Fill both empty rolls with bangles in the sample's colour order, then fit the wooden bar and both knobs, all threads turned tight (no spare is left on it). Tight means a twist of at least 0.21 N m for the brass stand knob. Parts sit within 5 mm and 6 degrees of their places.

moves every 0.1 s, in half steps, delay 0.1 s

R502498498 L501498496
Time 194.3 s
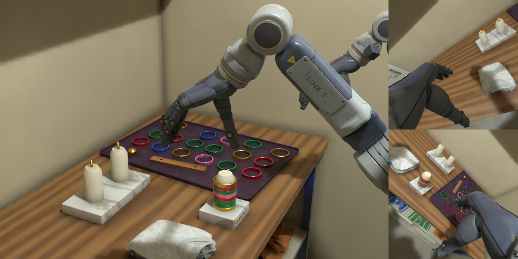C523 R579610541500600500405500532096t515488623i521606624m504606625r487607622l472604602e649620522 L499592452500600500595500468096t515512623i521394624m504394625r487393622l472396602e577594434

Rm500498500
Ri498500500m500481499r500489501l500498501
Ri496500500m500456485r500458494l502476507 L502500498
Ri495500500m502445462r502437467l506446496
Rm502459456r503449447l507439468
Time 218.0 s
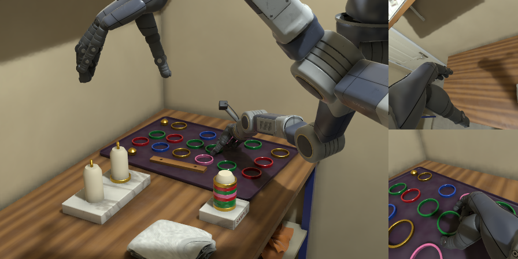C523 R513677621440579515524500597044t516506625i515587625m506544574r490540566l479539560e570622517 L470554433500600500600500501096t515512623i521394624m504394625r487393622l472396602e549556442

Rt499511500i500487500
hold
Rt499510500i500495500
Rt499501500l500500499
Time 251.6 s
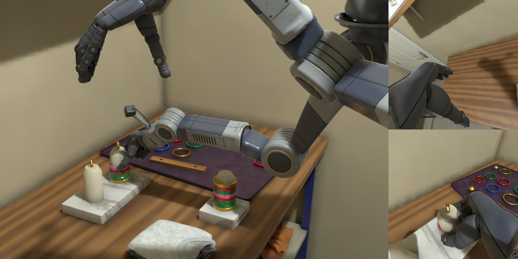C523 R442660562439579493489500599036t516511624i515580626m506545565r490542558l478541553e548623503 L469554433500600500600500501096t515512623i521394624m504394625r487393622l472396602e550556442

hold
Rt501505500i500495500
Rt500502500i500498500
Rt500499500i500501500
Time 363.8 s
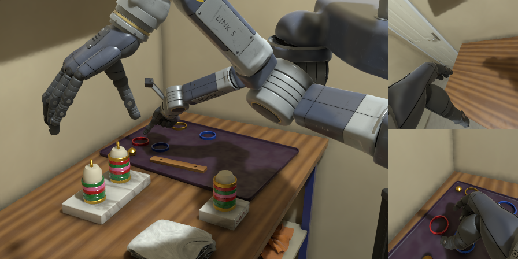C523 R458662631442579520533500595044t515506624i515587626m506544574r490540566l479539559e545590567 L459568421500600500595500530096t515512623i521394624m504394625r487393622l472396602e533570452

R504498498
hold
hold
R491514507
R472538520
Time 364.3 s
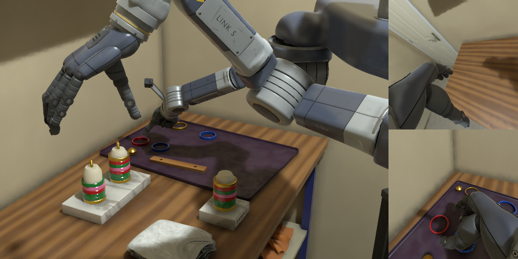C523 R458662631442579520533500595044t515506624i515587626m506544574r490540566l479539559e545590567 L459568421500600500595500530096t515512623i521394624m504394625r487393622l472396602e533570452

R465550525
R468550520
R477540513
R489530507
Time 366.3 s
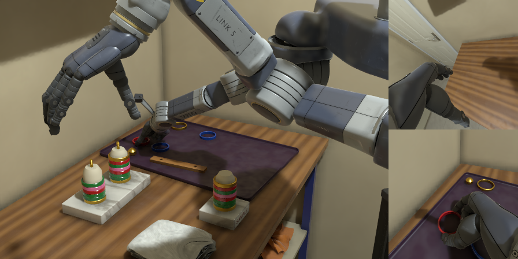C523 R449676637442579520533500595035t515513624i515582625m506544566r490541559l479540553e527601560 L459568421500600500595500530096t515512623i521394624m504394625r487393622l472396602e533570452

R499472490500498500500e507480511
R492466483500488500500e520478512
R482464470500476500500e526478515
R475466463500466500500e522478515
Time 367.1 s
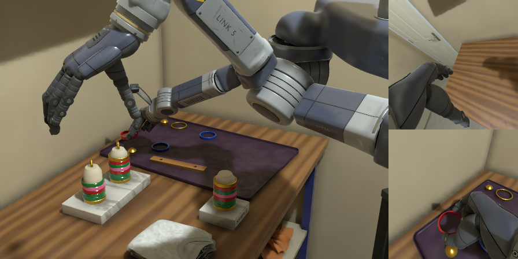C523 R440665625438579500500500600035t515513624i515582625m506544566r490541559l479540553e534592565 L459568421500600500595500530096t515512623i521394624m504394625r487393622l472396602e533570452

R470480455500464500500
R474480457500466500500
R476480457500468500500
R476478455500468500500
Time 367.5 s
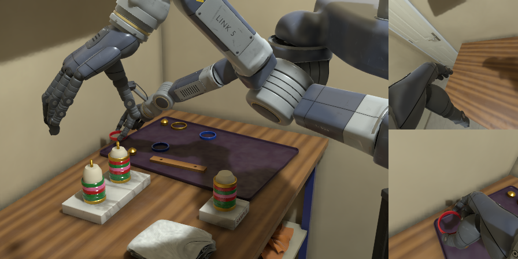C523 R433661615441579484474500597035t515513624i515582625m506544566r490541559l479540553e533586566 L459568421500600500595500530096t515512623i521394624m504394625r487393622l472396602e533570452

R477478450500466500500t501506500i500494500r499501499l500501499
R479476448500464502500
R483476446500462502500
R485476446502462500500
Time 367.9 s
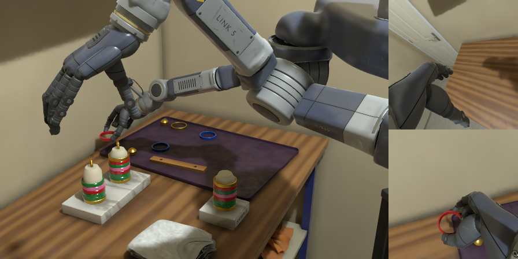C523 R427656604446578469450500587035t516513624i515582625m506544566r490542558l478541553e536594565 L459568421500600500595500530096t515512623i521394624m504394625r487393622l472396602e533570452

R487476443502464500500
R489476443500464500500
R491476443500462500500e485504494
R493478442500462502500e481500496
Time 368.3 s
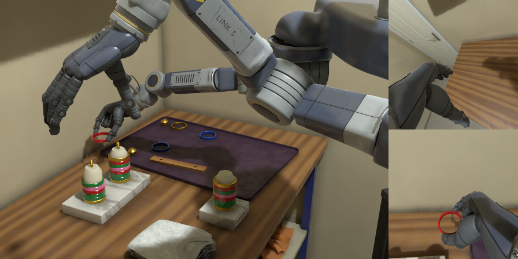C523 R424651592457579456428500569035t516513625i515582625m506544566r490542558l478541553e536598563 L459568421500600500595500530096t515512623i521394624m504394625r487393622l472396602e533570452

R495476444500464502500
R497476444500464500500
R498476442500464500500
R498476442500464500500
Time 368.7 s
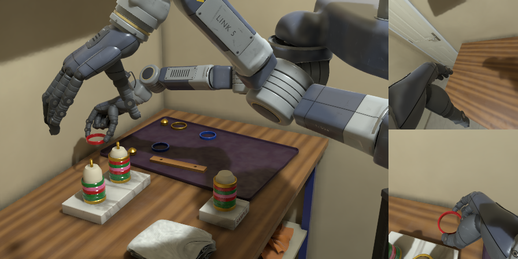C523 R423647579471579446411500546035t516513625i515582625m506544566r490542558l478541553e532597563 L459568421500600500595500530096t515512623i521394624m504394625r487393622l472396602e533570452

R501478443500464500500
R502478441500464500500
R502478441498464500500
R504478441500464500500e465484494
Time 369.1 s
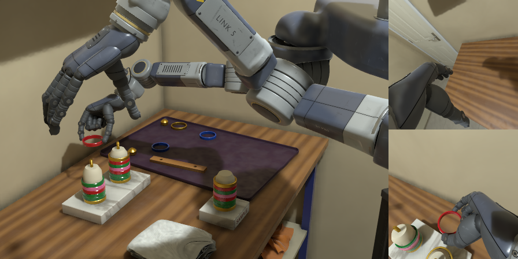C523 R423642566487579440402499520035t516513625i515582625m506544566r490542558l478541553e527596562 L459568421500600500595500530096t515512623i521394624m504394625r487393622l472396602e533570452

R504478441500464500500
R506476441500464500500
R506478441500464500500
R505480447500468500500
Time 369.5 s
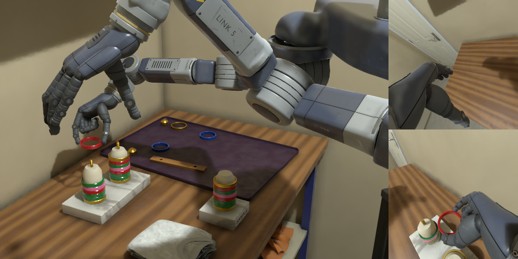C523 R424638553504579439400500493035t516513625i515582625m506544566r490542558l478541553e521594560 L459568421500600500595500530096t515512623i521394624m504394625r487393622l472396602e533570452

R506486467500480500500
R505494489
hold
hold
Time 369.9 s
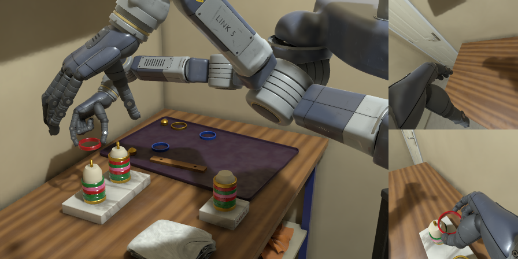C523 R425636548512579440402500480035t516513625i515582625m506544566r490542558l478541553e517592559 L459568421500600500595500530096t515512623i521394624m504394625r487393622l472396602e533570452

hold
hold
R504498498
hold
hold
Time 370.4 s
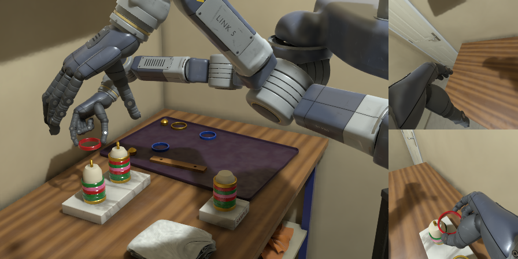C523 R425636548512579440402500481035t516513625i515582625m506544566r490542558l478541553e517592559 L459568421500600500595500530096t515512623i521394624m504394625r487393622l472396602e533570452

R512506466e517504508
R518516437
R517530441
R511542462500502500500
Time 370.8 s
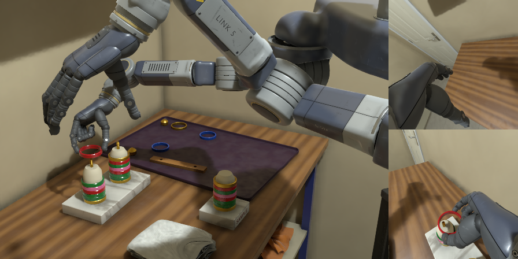C523 R427639539512579440402500481035t516513625i515582625m506544566r490542558l478541553e521594560 L459568421500600500595500530096t515512623i521394624m504394625r487393622l472396602e533570452

R505552479
R503552492
R502546498
R504536499500500500500
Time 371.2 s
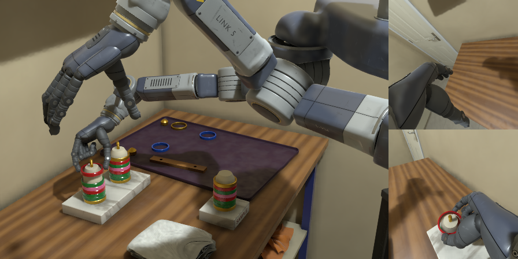C523 R428650536511579439402500481035t516513625i515582625m506544566r490542558l478541553e523601558 L459568421500600500595500530096t515512623i521394624m504394625r487393622l472396602e533570452

R504520499
R504504498
hold
hold
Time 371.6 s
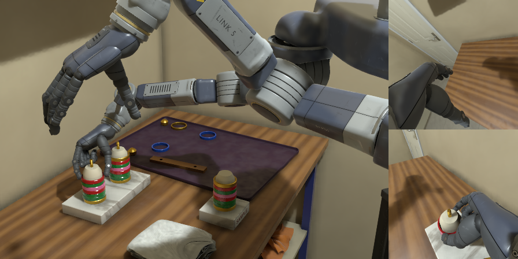C523 R428654536511579439402500481035t516513625i515582625m506544566r490542558l478541553e522604557 L459568421500600500595500530096t515512623i521394624m504394625r487393622l472396602e533570452

hold
hold
hold
R504496499
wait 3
Rt500503500i500497500
Rt500499500i500499500
Rt500498500i500502500
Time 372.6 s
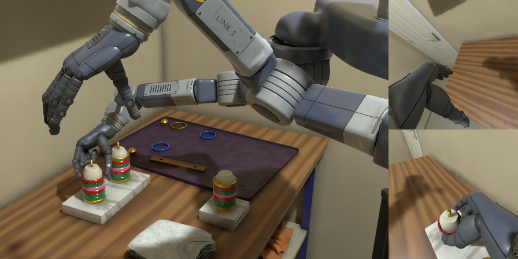C523 R428654536511579439402500481036t516512625i515582625m506544566r490542558l478541553e522603557 L459568421500600500595500530096t515512623i521394624m504394625r487393622l472396602e533570452

Rt500497500i500503500
Rt500496500i500504500
Rt500496500i500504500m500500502r500500502l500500501
Rm500500505r500498503
Rm500500506r501497504l501497503
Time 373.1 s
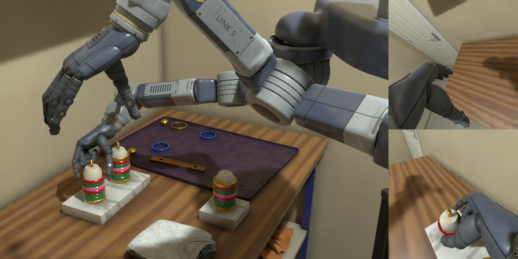C523 R428654536511579439402500481042t516508625i515586625m506544566r490542558l478541553e522603557 L459568421500600500595500530096t515512623i521394624m504394625r487393622l472396602e533570452

R501492506t499499500m500500505r501498504l501498504
R498482516m500500503r500500502l500499502e486484502
R496468531m500500502r500500502l500500502e480472505
R494450543r500500502l500500502
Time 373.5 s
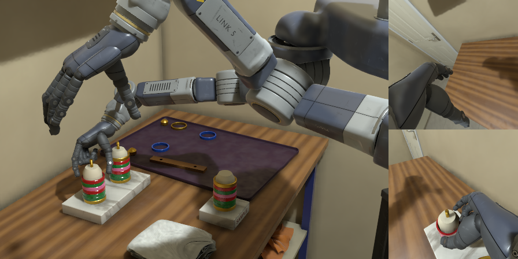C523 R427653538511579439402500481044t515506625i515587625m506544573r490539563l479539557e521602557 L459568421500600500595500530096t515512623i521394624m504394625r487393622l472396602e533570452

R494440547m500500501
R494438545l500500502
R496452533r500501501
hold
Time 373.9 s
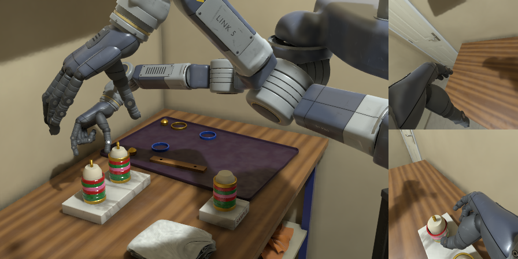C523 R425641548511579439402500481044t515506625i515587625m506544574r490539565l478539559e517594558 L459568421500600500595500530096t515512623i521394624m504394625r487393622l472396602e533570452

R504494499
hold
hold
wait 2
R504500498
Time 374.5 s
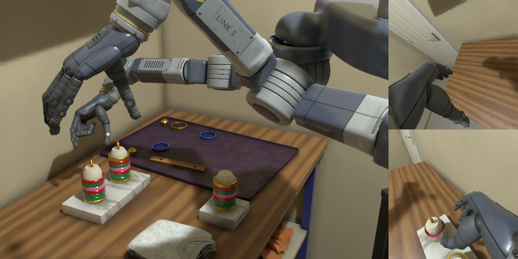C523 R425638550511579439402500481044t515506625i515587625m506544574r490540566l478539559e516593558 L459568421500600500595500530096t515512623i521394624m504394625r487393622l472396602e533570452

hold
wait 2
Rt505502500i500503500m500500501
Rt527517500i502515498m499499515r500499505l501500501
Rt550541489i506535488m498529545r498509535l500501516
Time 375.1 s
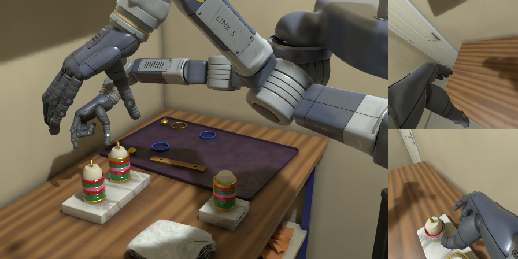C523 R425639550511579439402500481044t516506625i515588625m506544574r490540566l478539559e516593558 L459568421500600500595500530096t515512623i521394624m504394625r487393622l472396602e533570452

Rt551563471i509543480m497581544r493551554l492523541
Rt523573455i509535479m499602514r493595531l482564537
Rt493560459m500576486r495589501l481576511
Ri503508492r499551482l488559485
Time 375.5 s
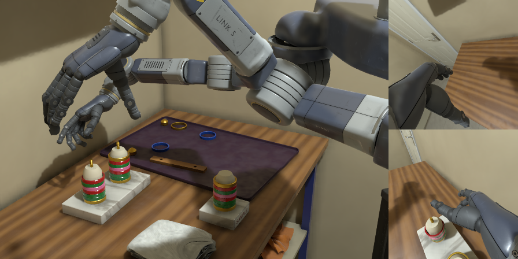C523 R425639550511579439402500481042t575568599i523633607m503616625r484588621l472562602e516593558 L459568421500600500595500530096t515512623i521394624m504394625r487393622l472396602e533570452

Rt489513491i501502498m501506495l497521488
Rt496499504i502494506m500477513r500495503l500506495
Rt493489513i503486512m500420512r503446517l501484510
Rt484483517i502474518m501397472r506405490l511440510
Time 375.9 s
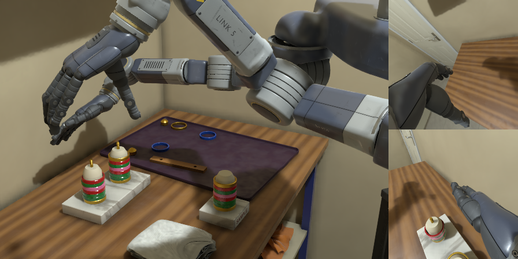C523 R425639550511579439402500481024t559601576i526639602m504642612r483637605l460618590e516593558 L459568421500600500595500530096t515512623i521394624m504394625r487393622l472396602e533570452

Rt478482513i501479513m501424445r506413451l517421479
Rt481490506m501471450r504455443l514442455
Rt488495501i500493503l508479457
Rt495497501m500500493l503499483
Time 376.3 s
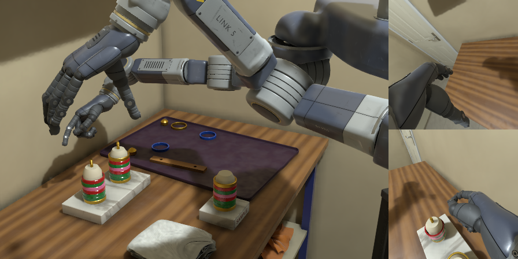C523 R425639550511579439402500481000t537582594i529613620m505539574r490536572l475538575e516593558 L459568421500600500595500530096t515512623i521394624m504394625r487393622l472396602e533570452

Rt500496501i500498501m500501495r500501494l501501495
R514502512502506500500t501497501m500501496l501501497
R531510538508518499500
R546516559512526500500e572508527
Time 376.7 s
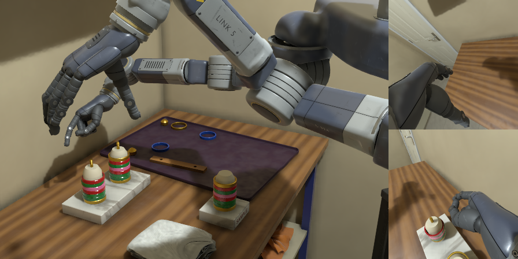C523 R426639551511579440401500483000t533579594i529610621m505540565r490537560l478538556e517593559 L459568421500600500595500530096t515512623i521394624m504394625r487393622l472396602e533570452

R553516566514530500500e580504526
R555518567514532500500e579504520
R553520568514534500500e573504515
R551520568514534500500e570504509
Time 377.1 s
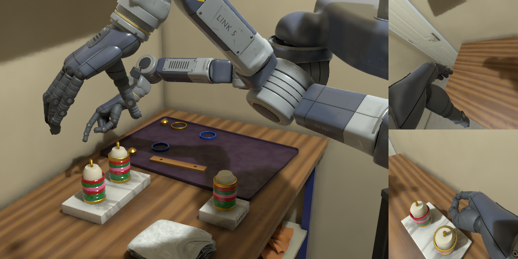C523 R436644566498585447400501505000t533578594i529610621m505540564r490537559l478538554e535594564 L459568421500600500595500530096t515512623i521394624m504394625r487393622l472396602e533570452

R551520568514532500500e563504504
R546518561512528500500e553500501
R538512545510522501500
R528508533508516501500e524536487
